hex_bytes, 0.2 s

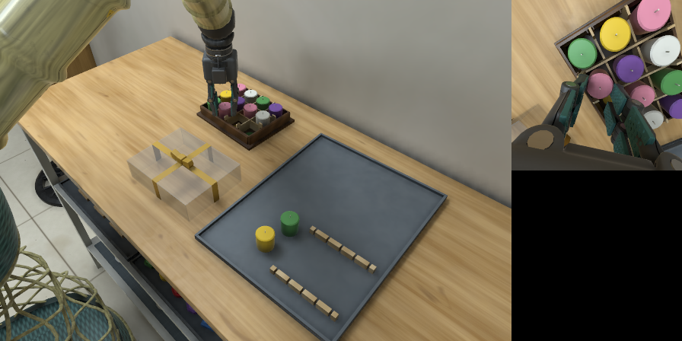R -101 607 883, -1 100 0, 100 1 -2, 36. Base. Camera 675, -2 69 72, 100 3 0

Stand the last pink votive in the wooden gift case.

7FE7F8844800800800FFA800800800
